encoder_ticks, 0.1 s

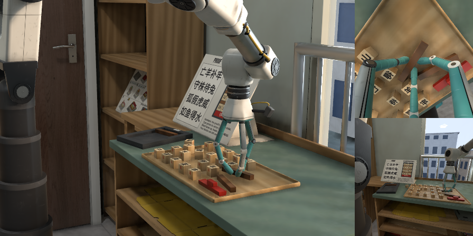R joints 89 63 -123 87 -89 56 14, 476 -387 808, 0 0 -100, -99 -17 0, 18, tips 0 -18 200, 12 8 199, -12 8 199. Torso joints 435. Base. Camera -399 -1488 1267, 52 83 -22, 85 -53 0
3062,2767,647,3041,1034,2683,2211,18,0,-18,200,12,8,199,-12,8,199,435,0,0,2048

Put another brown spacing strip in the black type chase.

3096,2780,658,3076,1029,2725,2229,3,0,-12,198,12,4,199,-11,4,198,435,0,0,2048
